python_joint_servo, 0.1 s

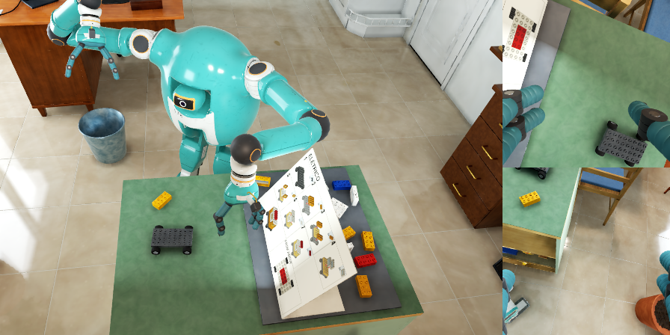R joints 45 84 32 141 -68 101 -69, 306 -260 1193, 57 29 -77, 68 -69 25, 126, tips 0 -75 146, 12 74 147, -12 74 147. L joints 92 76 -55 80 -96 97 -16, 574 398 1110, 27 9 -96, 74 -66 14, 76, tips 0 47 146, 12 -46 146, -12 -46 147. Torso joints 468. Base. Camera 1080 588 1964, -63 -21 -75, -40 91 8
right.servo_j([0.783, 1.461, 0.564, 2.460, -1.192, 1.767, -1.208])
right.gripper.move(0.126)
right.move_thumb(0.000, -0.075, 0.146)
right.move_index(0.012, 0.074, 0.147)
right.move_middle(-0.012, 0.074, 0.147)
left.servo_j([1.608, 1.322, -0.960, 1.399, -1.674, 1.687, -0.281])
left.gripper.move(0.076)
left.move_thumb(0.000, 0.047, 0.146)
left.move_index(0.012, -0.046, 0.146)
left.move_middle(-0.012, -0.046, 0.147)
torso.move(0.468)
base.move(0.000, 0.000, 0.000)

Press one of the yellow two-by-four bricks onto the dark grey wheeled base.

right.servo_j([0.784, 1.462, 0.564, 2.461, -1.191, 1.766, -1.208])
left.servo_j([1.627, 1.407, -0.936, 1.399, -1.696, 1.685, -0.344])
left.gripper.move(0.077)
left.move_thumb(0.000, 0.048, 0.146)
left.move_middle(-0.012, -0.047, 0.147)
